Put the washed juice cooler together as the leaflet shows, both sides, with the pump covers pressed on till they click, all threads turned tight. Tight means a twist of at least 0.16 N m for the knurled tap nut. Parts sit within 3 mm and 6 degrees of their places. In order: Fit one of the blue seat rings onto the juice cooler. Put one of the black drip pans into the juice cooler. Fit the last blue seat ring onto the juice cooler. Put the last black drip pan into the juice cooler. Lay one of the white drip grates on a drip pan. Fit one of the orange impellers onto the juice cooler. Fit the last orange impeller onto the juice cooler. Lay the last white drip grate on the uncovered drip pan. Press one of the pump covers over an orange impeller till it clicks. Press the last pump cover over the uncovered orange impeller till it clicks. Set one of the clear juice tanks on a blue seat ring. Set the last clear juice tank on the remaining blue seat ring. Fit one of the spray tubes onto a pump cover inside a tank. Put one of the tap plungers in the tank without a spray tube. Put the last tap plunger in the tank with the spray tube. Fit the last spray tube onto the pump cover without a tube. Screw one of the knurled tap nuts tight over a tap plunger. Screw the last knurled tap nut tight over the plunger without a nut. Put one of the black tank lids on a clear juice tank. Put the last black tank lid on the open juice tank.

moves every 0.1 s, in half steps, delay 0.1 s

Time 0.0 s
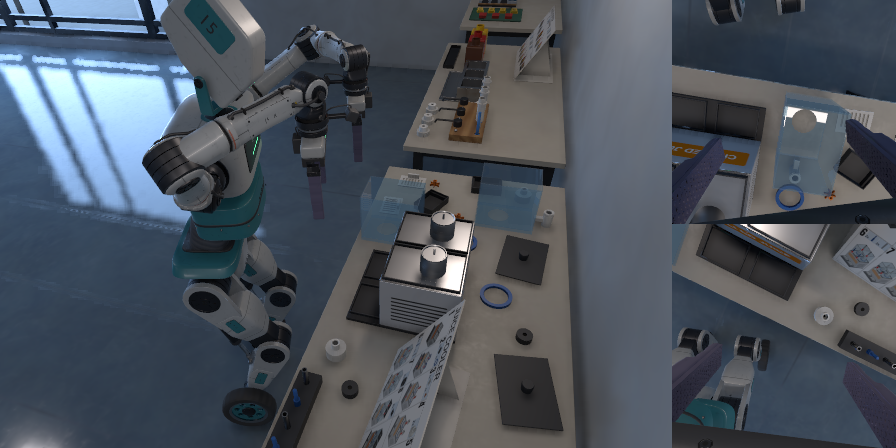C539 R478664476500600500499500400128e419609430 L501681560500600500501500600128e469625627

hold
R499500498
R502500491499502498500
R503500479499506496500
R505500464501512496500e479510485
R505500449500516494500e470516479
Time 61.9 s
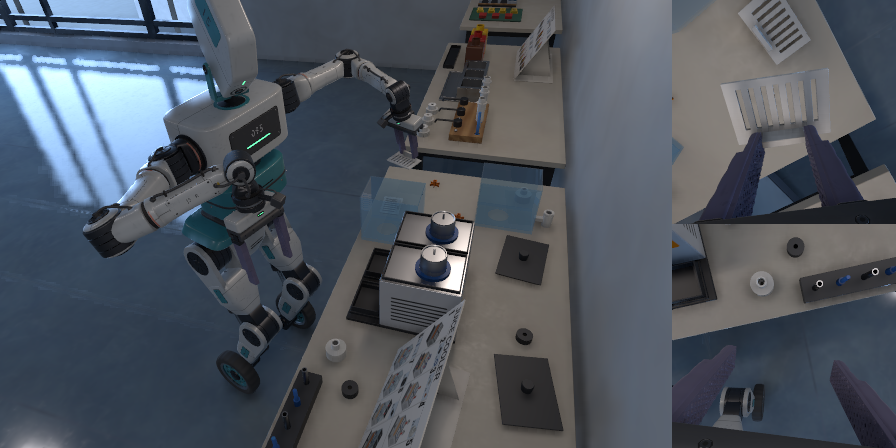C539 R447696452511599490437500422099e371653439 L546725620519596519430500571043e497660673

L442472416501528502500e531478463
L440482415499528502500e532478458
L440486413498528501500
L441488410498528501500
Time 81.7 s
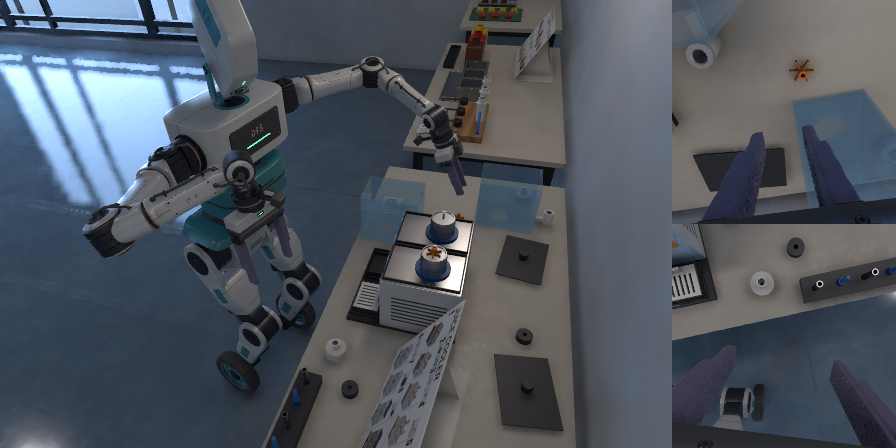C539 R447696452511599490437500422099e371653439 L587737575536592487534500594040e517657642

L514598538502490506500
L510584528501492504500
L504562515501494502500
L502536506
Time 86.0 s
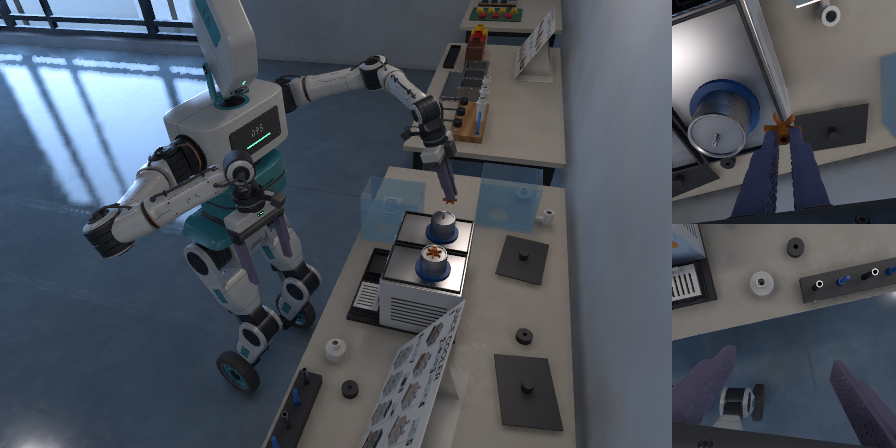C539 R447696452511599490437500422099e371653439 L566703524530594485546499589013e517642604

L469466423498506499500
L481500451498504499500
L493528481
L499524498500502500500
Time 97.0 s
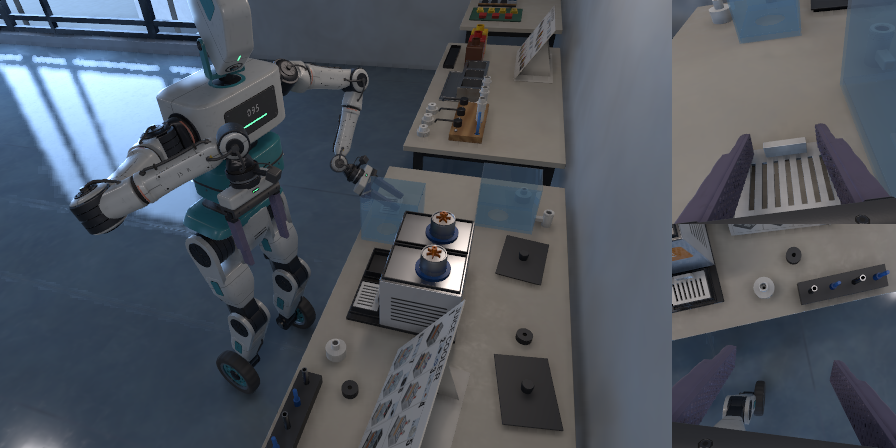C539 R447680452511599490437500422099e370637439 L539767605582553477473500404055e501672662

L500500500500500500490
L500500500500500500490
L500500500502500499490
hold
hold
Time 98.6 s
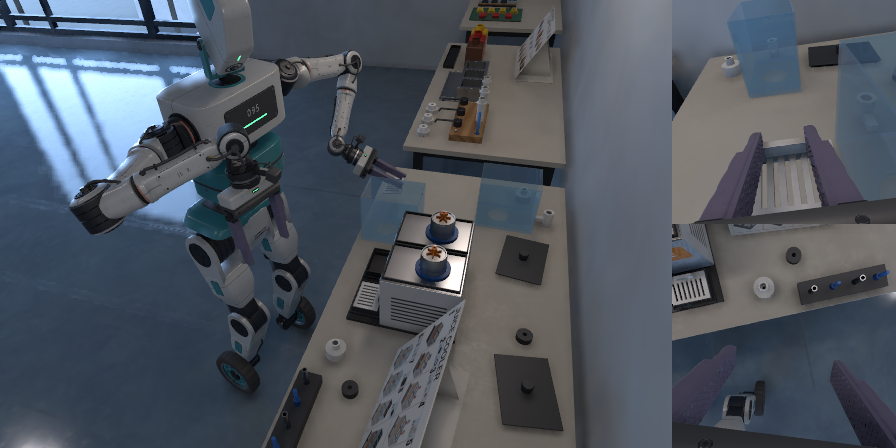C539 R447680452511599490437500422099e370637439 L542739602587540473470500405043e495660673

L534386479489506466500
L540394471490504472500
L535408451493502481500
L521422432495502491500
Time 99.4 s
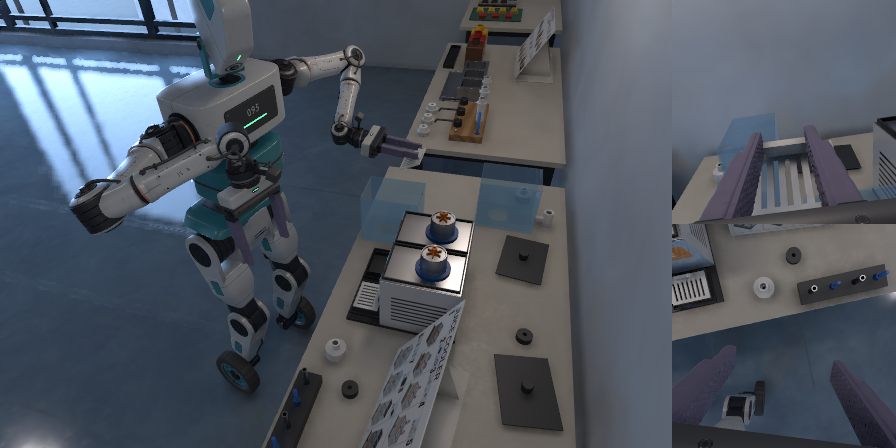C539 R447680452511599490437500422099e370637439 L550699580593511466466500406043e500658668

L476464401503500510500
L474468401507500519500
L469474401509498527500e551496381
L464478402510498530500
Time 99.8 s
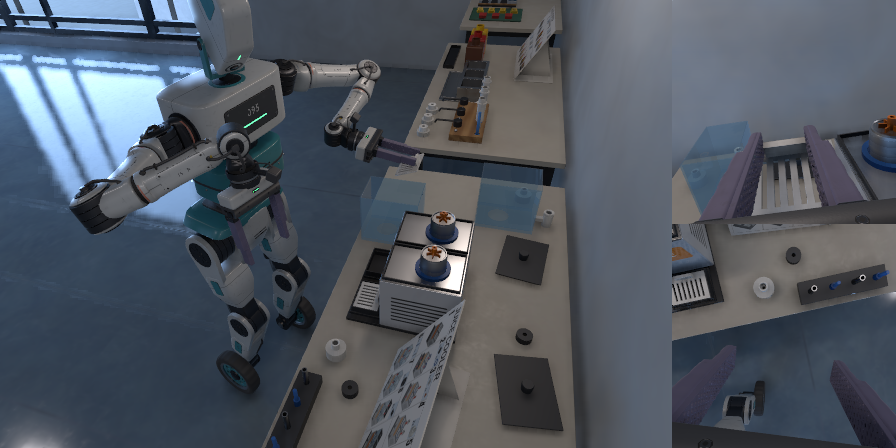C539 R447680452511599490437500422099e370637439 L545691558592519467466500406043e513663647

L454486405513498532500
L446494407511498534500
L441498410510498528500
L441502418508500521500
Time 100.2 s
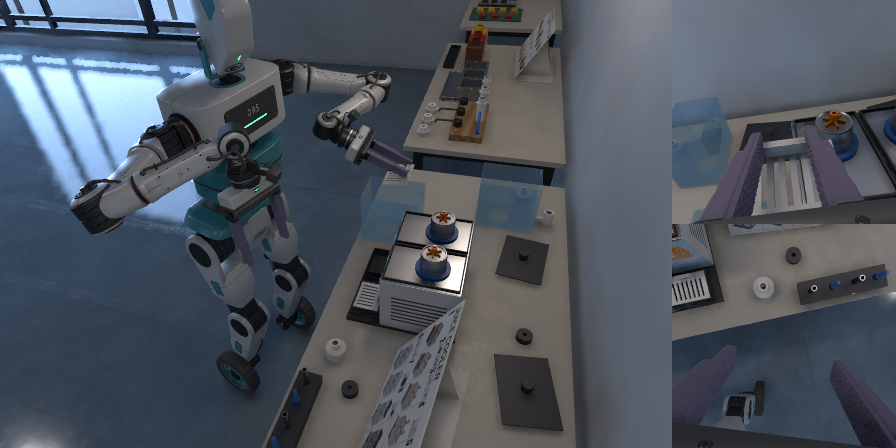C539 R447680452511599490437500422099e371637439 L535688536586543472469500405043e519661618

L451504439503500512500
L464504460e487498441
L482504480e492494469
hold
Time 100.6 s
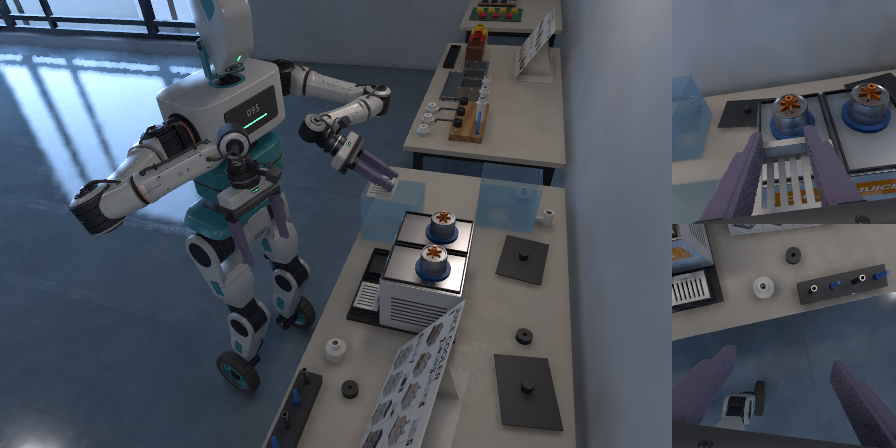C539 R447680452511599490437500422099e370637439 L524688522581553474469500405043e517662597

hold
hold
hold
R500502500
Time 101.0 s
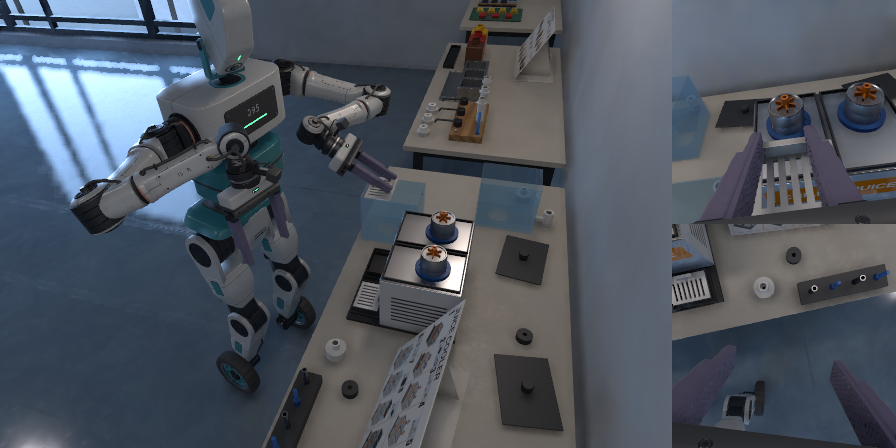C539 R447680452511599490437500422099e370637439 L524689521581553474469500405043e517661597

R500510500e500510500 L500510500e499508498
R500526500e500528500 L500526500e499526498
R500540500e500542500 L500540500502500499500e499540498
R500548500e500546500 L500548500e499546498
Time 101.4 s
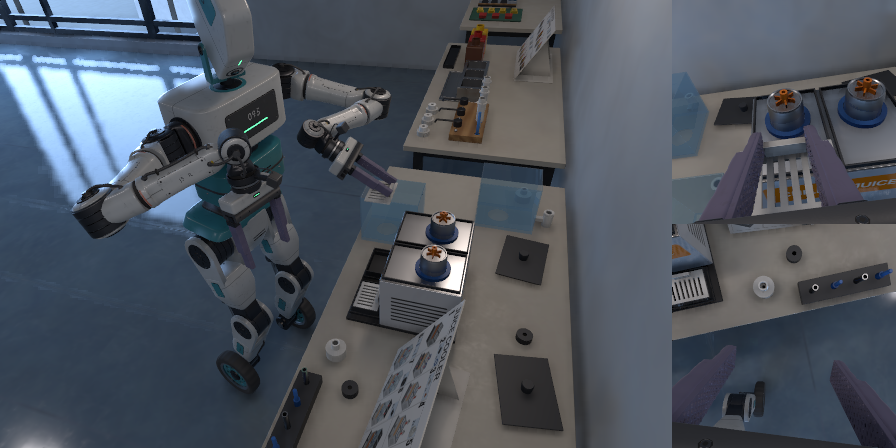C539 R447685452511599490437500422099e370640439 L524693521581553474469500405043e517664597

R500548500e500546500 L500548500e500546500
R500542500e500542500 L500540500e500542500
R500528500e502532499 L500528500e500532500
hold
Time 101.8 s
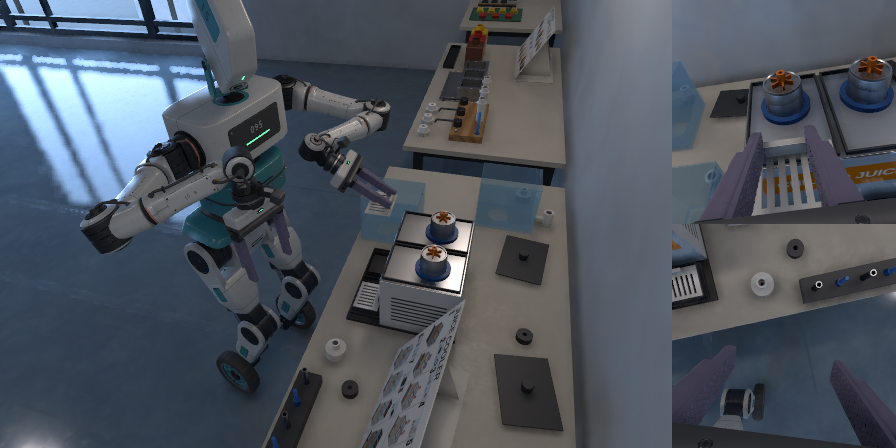C539 R447695452511599490437500422099e370650439 L524702521581553474469501405043e517674597

hold
hold
hold
hold
L500518500
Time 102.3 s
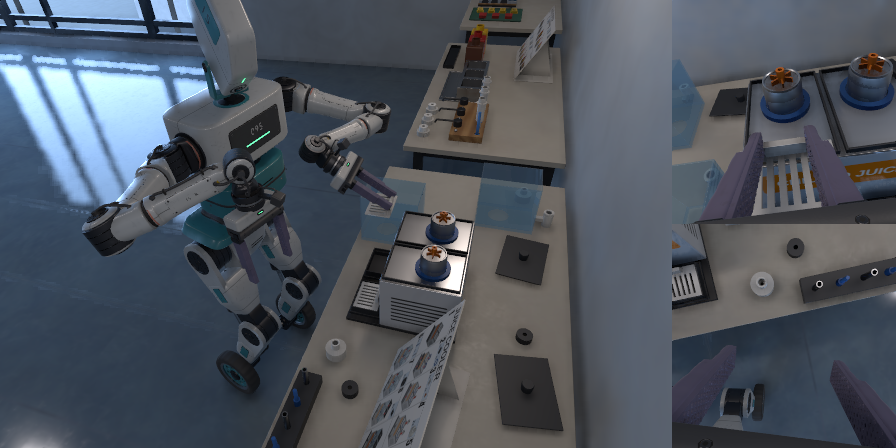C539 R447695452511599490437500422099e371652439 L524703521581553474469501405043e517676597

L500538500
L502560499
L502580499
L500592500
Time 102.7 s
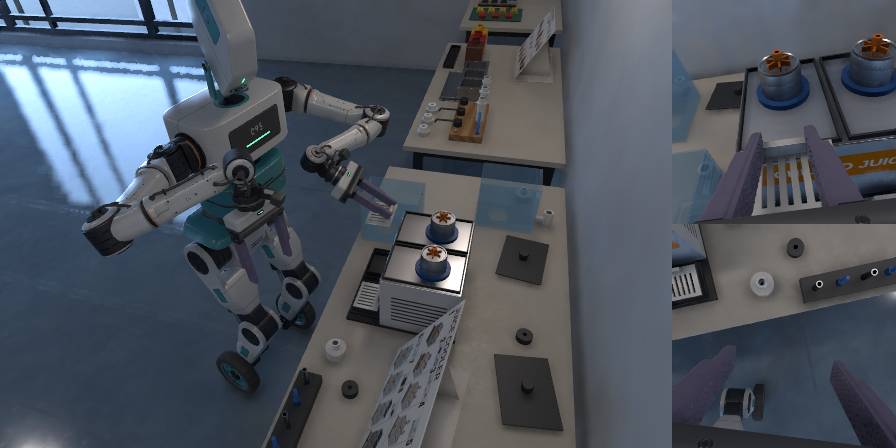C539 R447695452511599490437500422099e370652439 L524713521581553474469501405043e516679597

L498596501499500502500
L498598501
L500598500
L499594498
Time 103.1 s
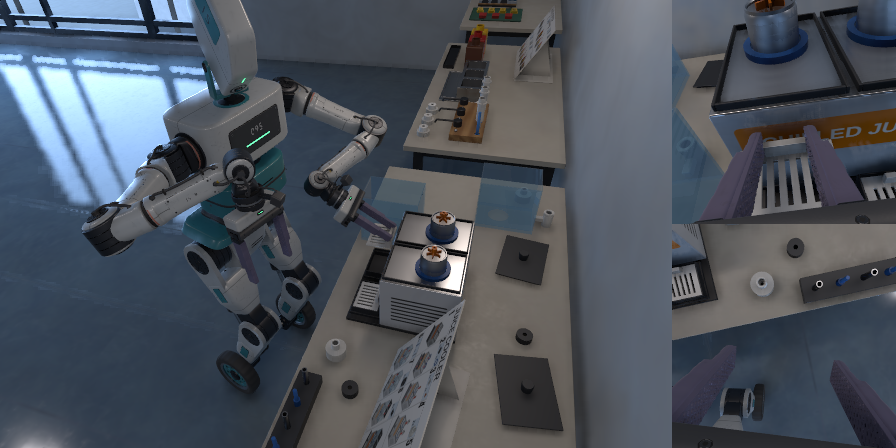C539 R447695452511599490437500422099e370652439 L524735521581553474470500405043e513689599

L498586499
L498566501
L500544500
L500522500
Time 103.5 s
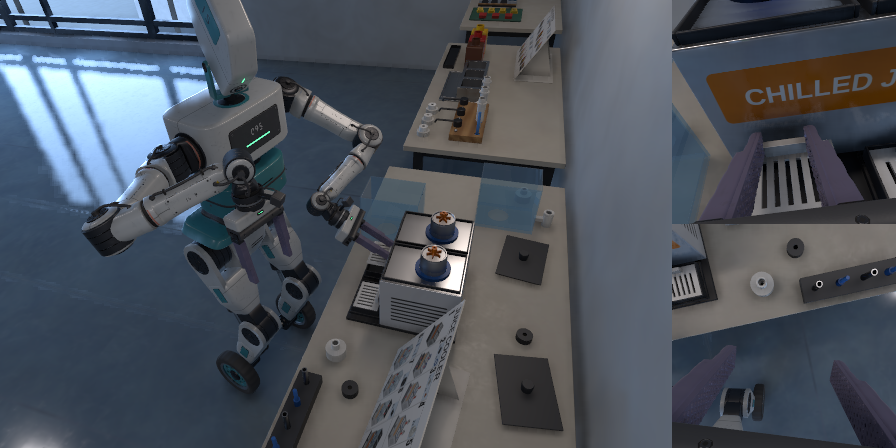C539 R447695452511599490437500422099e370652439 L524752521581553474470500405043e510697600

hold
hold
hold
L500508500
L502516499
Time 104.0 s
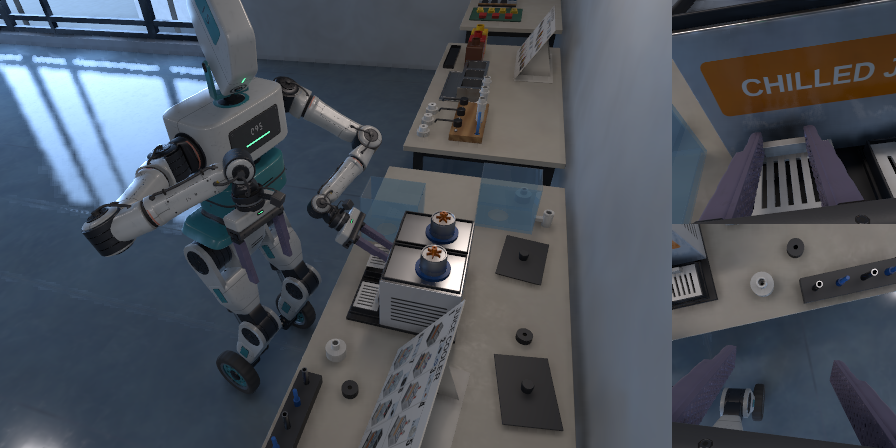C539 R447695452511599490437500422099e370652439 L524754521580554474469500405043e509698600

L502520499
L499520498
L498518499
L500514500
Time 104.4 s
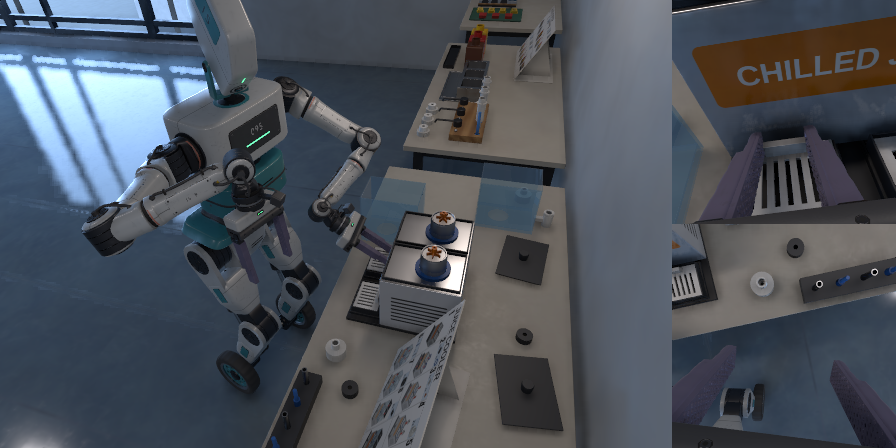C539 R447695452511599490437500422099e370652439 L524758521580553474469500405043e508700600

L501508502
hold
L500502500
hold
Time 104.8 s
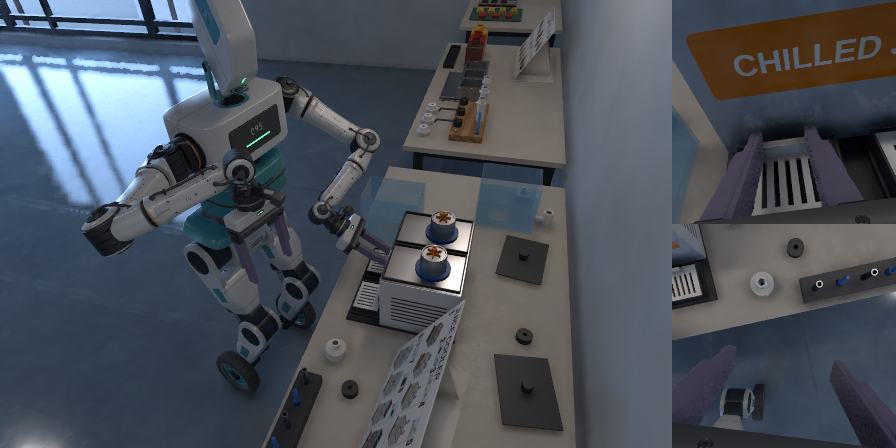C539 R447695452511599490437500422099e370652439 L524759521581553474469500405043e508701600

L500502500500500500512
hold
hold
hold
R502502499 L500496500
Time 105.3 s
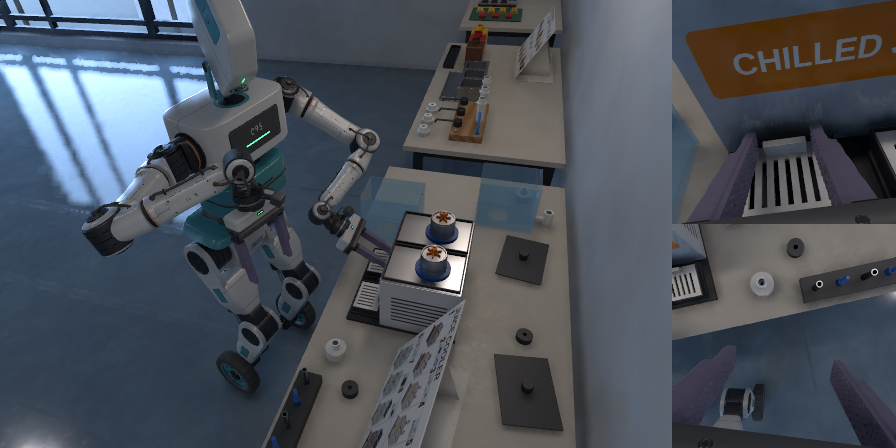C539 R447695452511599490437500422099e370652439 L524760521580553474469500405055e507701600

R512516497 L500480500
R524534496502502501500 L500460500
R539556492503504505500 L502434499
R551576491503504505482 L502412499e521460494
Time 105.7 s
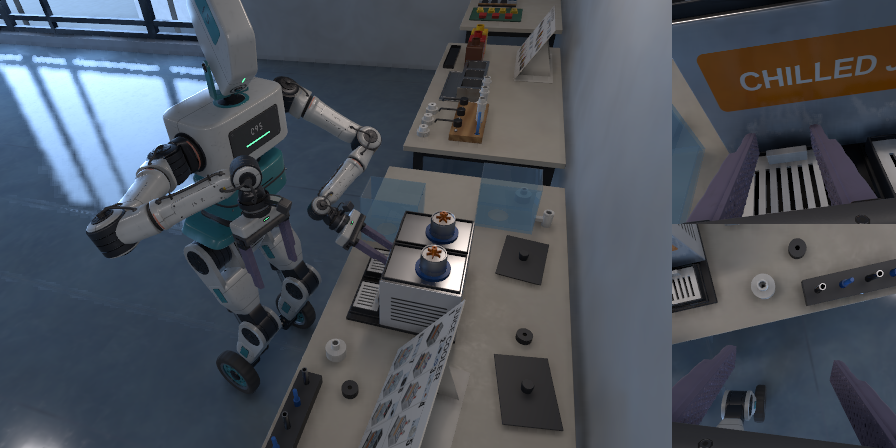C539 R451700451510599492436500423099e372653439 L524753521580553474469500405055e509699600

R557586489503506505500 L502402499
R561586488503506503500e554524502 L500398500
R561586488505504503500e557524505 L500400500
R561588488505504503500e562530508 L500408500
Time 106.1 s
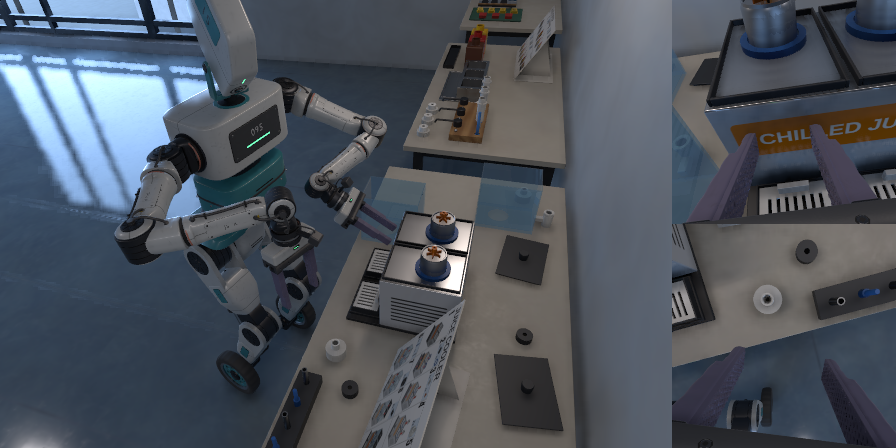C539 R464719449505600495433499426081e385658439 L524731521580554474469500405055e513690600

R559590488503506503500e561536513 L502428499
R557592489503506503500e562536517 L502450499
R549592491505506503500e555536519 L500474500
R539590492504504501500
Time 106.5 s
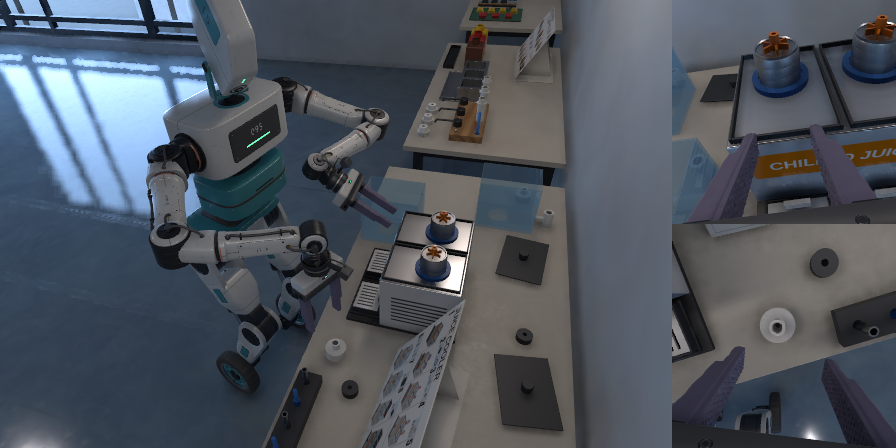C539 R476740446501600499430500428081e399665442 L524717521580554474469500405055e516683598

R523572494502502499500
R508552498500502500500
R502526499
hold
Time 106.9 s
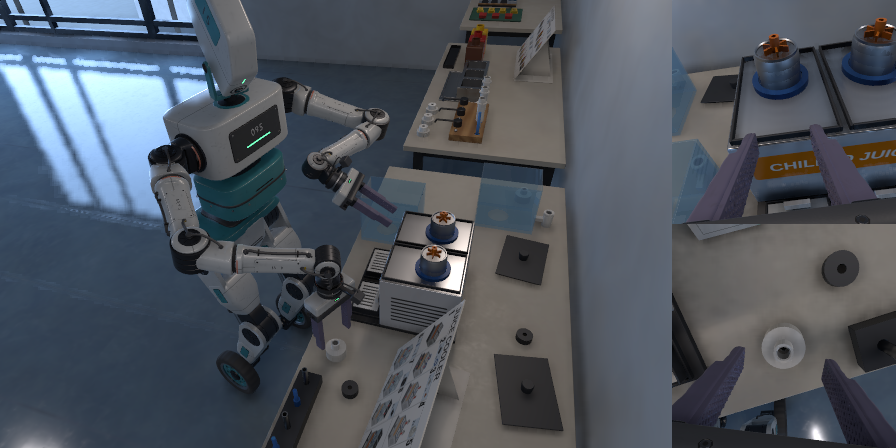C539 R480754445499600501429500430081e406673445 L524717521580553474469500405055e516682598

hold
R500500500
R500502500
R500516500
R499532498
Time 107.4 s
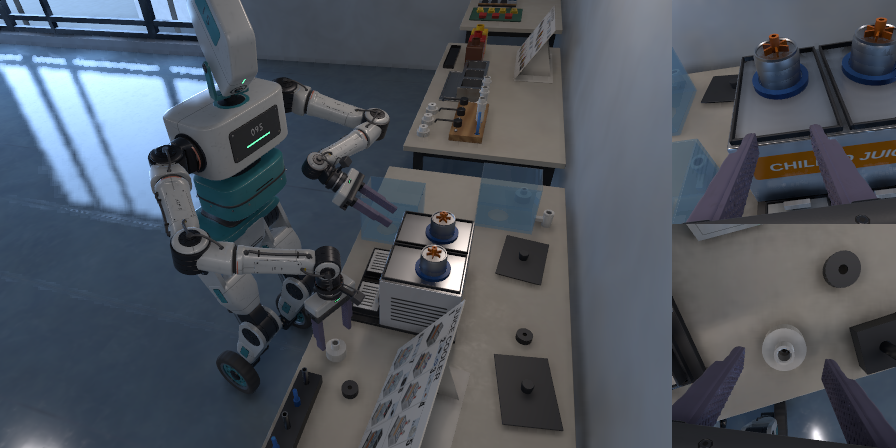C539 R480754445500600500429500430081e406673445 L524717521581553474469500405055e516682598

R499550498
R502562499
R501556502
R500538500
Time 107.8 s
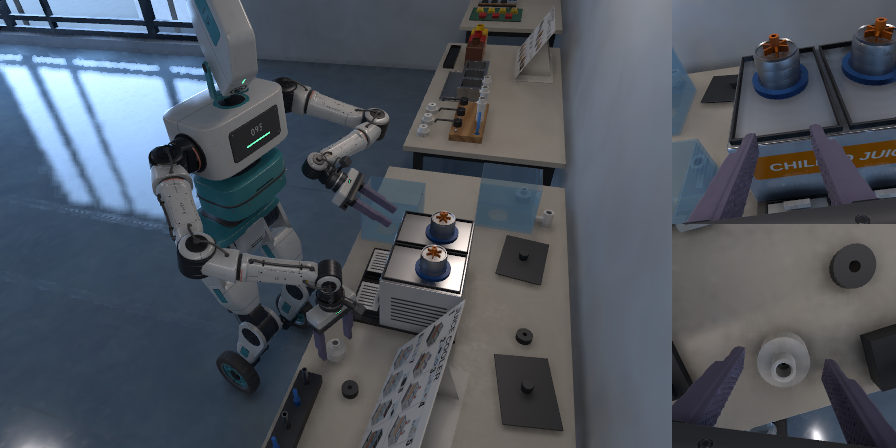C539 R480766445499600501429500430081e408678447 L524717521580553474469500405055e516682598

R499520498
R500506500
hold
R502498499499500498460
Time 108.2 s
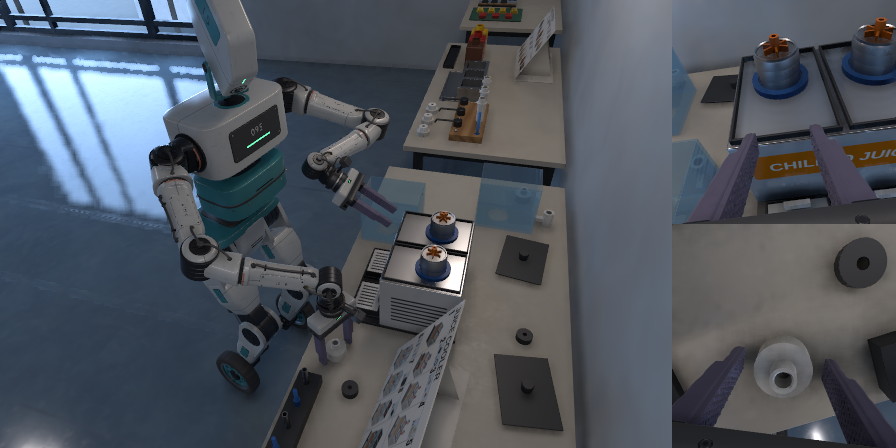C539 R480770445500600500429500430081e408681448 L524717521580553474469500405055e516682598

R500500500499500498460
R500500500500500500460
hold
R500500500500500500460
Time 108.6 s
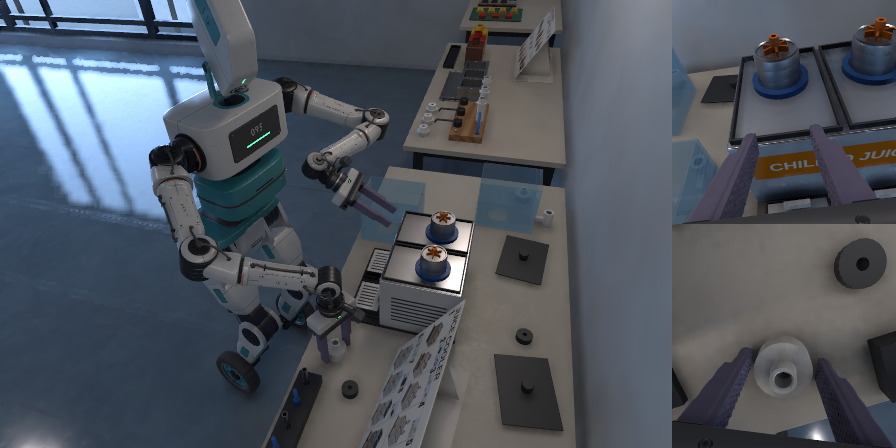C539 R480770445500600500429500430057e408681448 L524717521580553474469500405055e516682598

R500500500500500500490
R500500500500500500490
R500500500500500500490
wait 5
R500482500e501484496 L500490500
R499462502 L500480500
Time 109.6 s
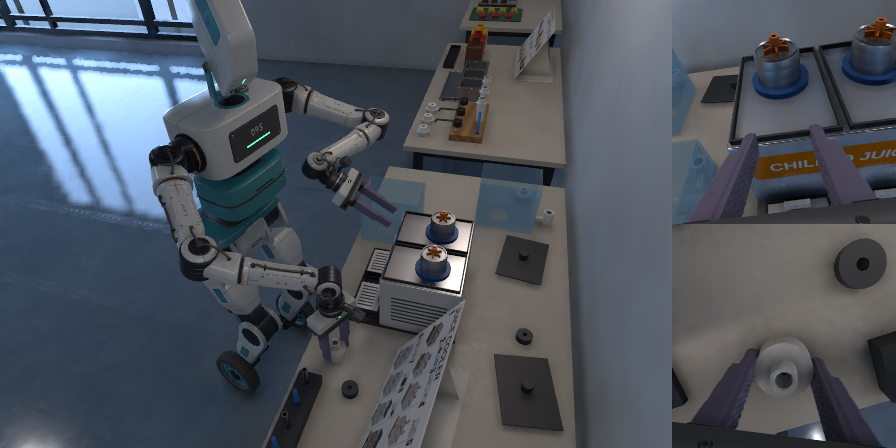C539 R480770445500600500429500430055e408681448 L524717521580553474469500405055e516682598

R493438506 L500476500
R484422510 L500480500
R477412514 L500488500
R472410518 L500496500
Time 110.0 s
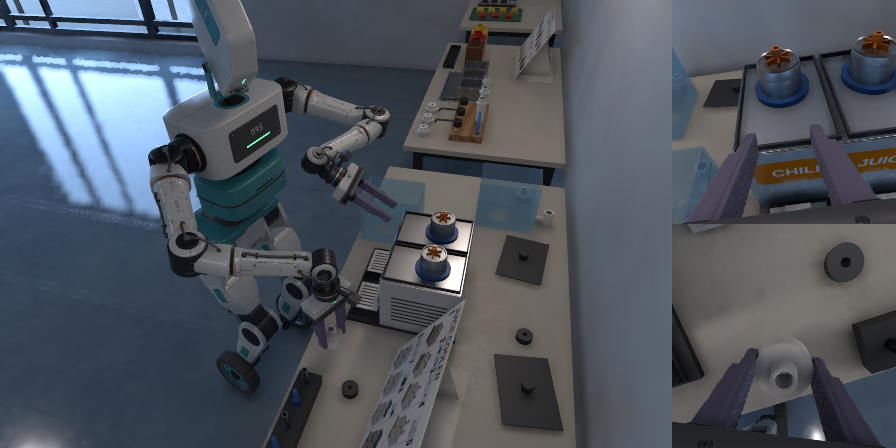C539 R478755447501600500429500430055e405675445 L524712521580553474469500405055e516680598

R470408520e469458485
R466410521e470456487
R466410521e475458490
R466410521
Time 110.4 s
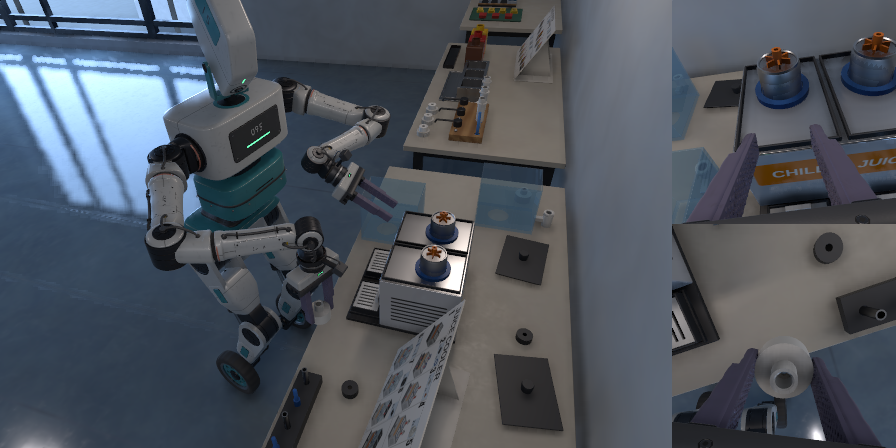C539 R471734451501600500429500430055e397665441 L524712521580553474469500405055e516680598

R466410521
R466410521
R467410523
R466412521
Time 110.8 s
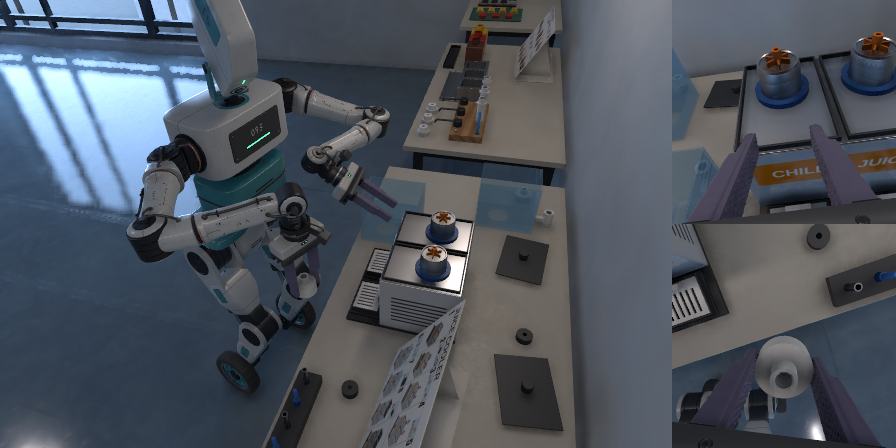C539 R464714456501600500429500430055e391658440 L524712521581553474469500405055e516680598

R466414521
R470420520
R477438514e490468503
R486460510e495470503
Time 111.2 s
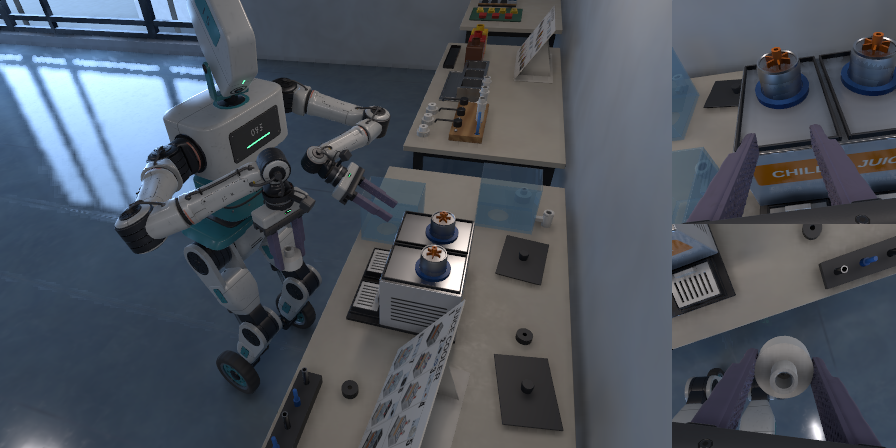C539 R457696460501600500429501430055e387651440 L524712521581553474469500405055e516680598

R493480506e497480503
Re498496501
hold
hold
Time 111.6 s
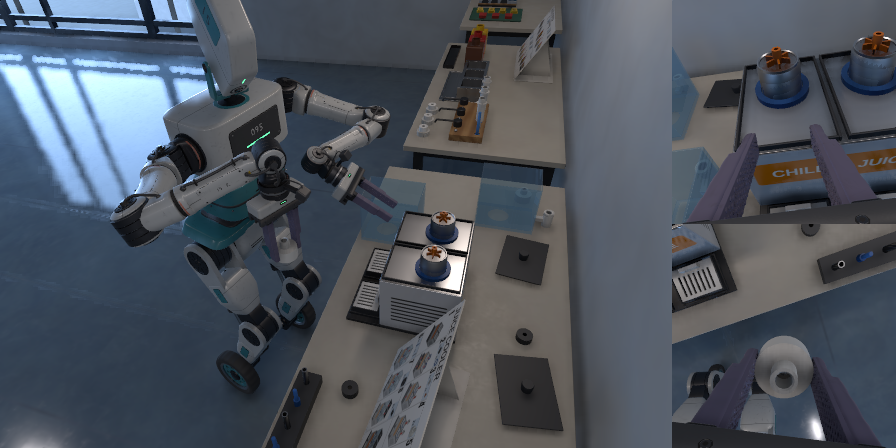C539 R455692461500600500429500430055e386647440 L524712521580553474469500405055e516680598

B500500501
B499500507
B498500517
B497500529
L501500502 B496500541
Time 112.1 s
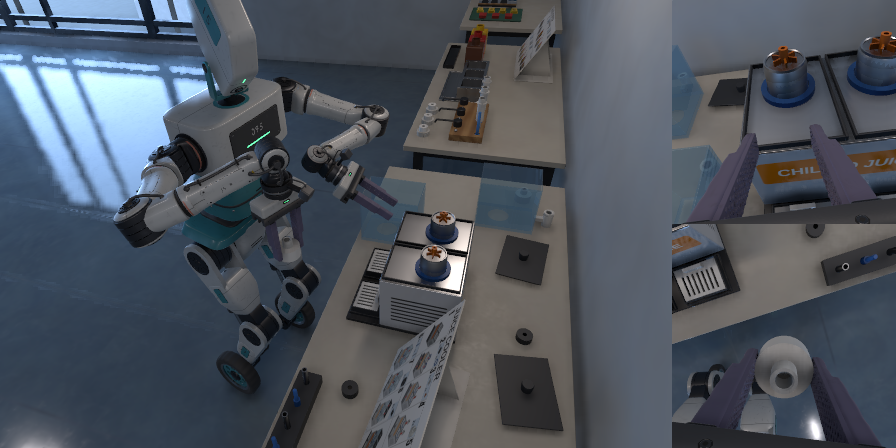C539 R458692463500600500430500428055e389647440 L525712524581553476472500404055e515680601

R502498501 B495500551
L501500502 B494500559
B493499566
L501500502 B493499571
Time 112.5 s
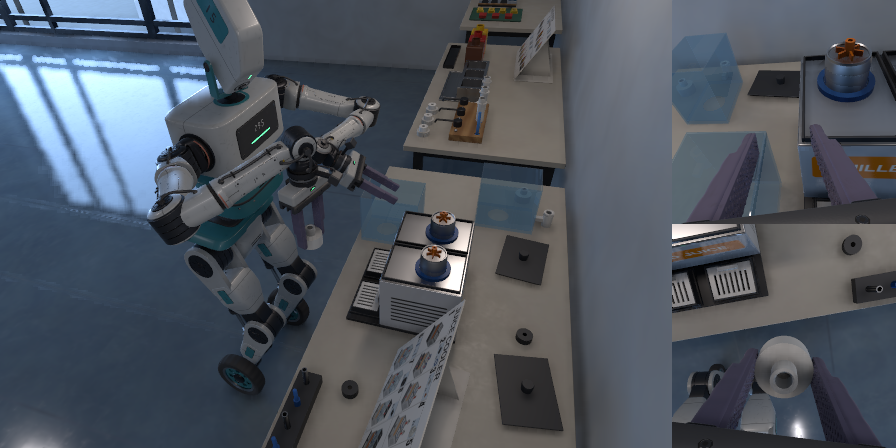C539 R472692474500600500442500419055e408647441 L529712545584553488486500401055e508680619

R500500500 B493499574
B493500575
B493500573
B493500570
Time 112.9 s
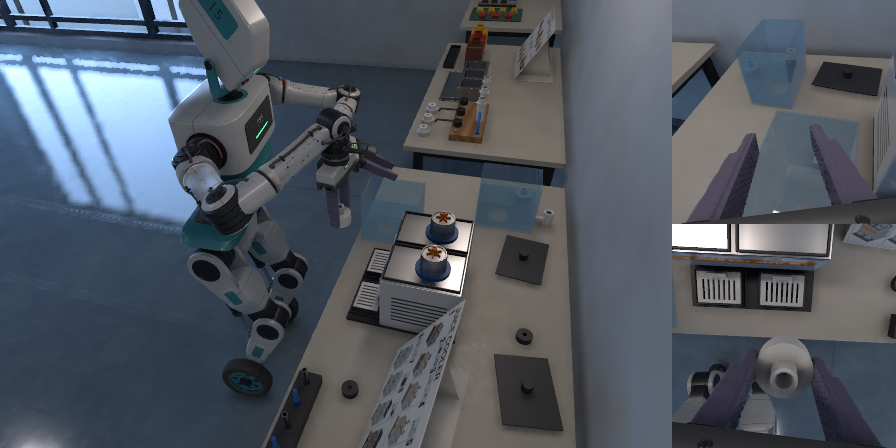C539 R490692495500600500462500408055e435647448 L530712577584553508509500400055e492680644

B493499565
B494499558
B495500549
L499500498 B496500539
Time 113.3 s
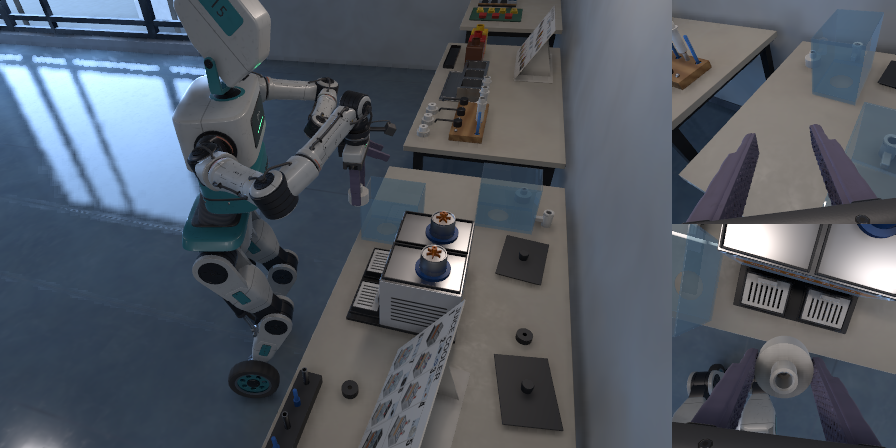C539 R501692516500600500481500402055e457647459 L523712604581553524529500404055e473680663

B497500528
R499500498 B499500516
R499500496 L501500498 B502500503
L501500498 B509500492
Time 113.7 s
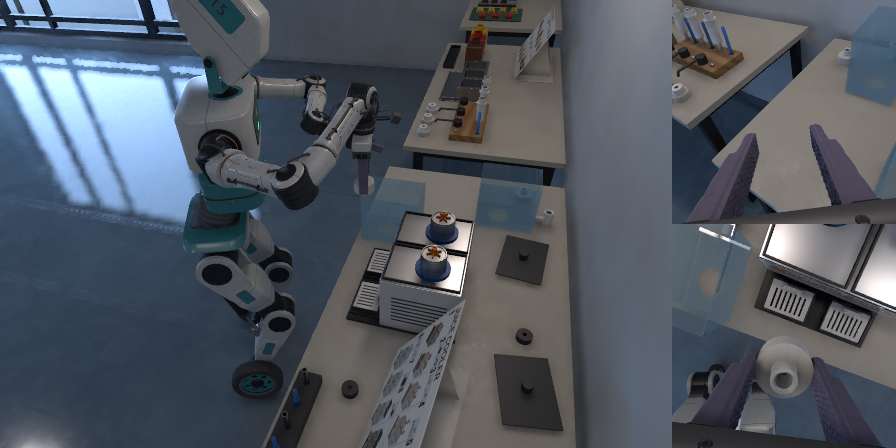C539 R505692526500600500491500400055e466647466 L519712616578553532538500407055e463680670

B520500482
B532499473
R504504499 L504502499 B542499465
R501502498 L503502497 B551498458
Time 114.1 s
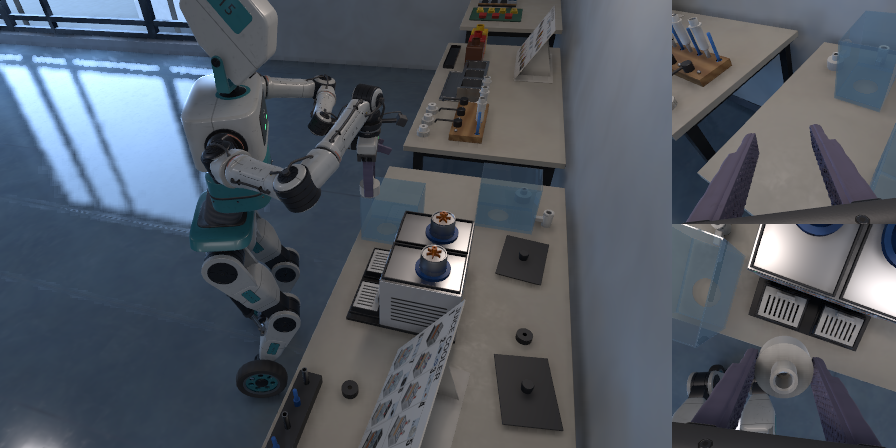C539 R510692521501600500486500401055e468647462 L529712610580553528533500406055e476680666

B557497452
B561497448
B563497446
B563497446
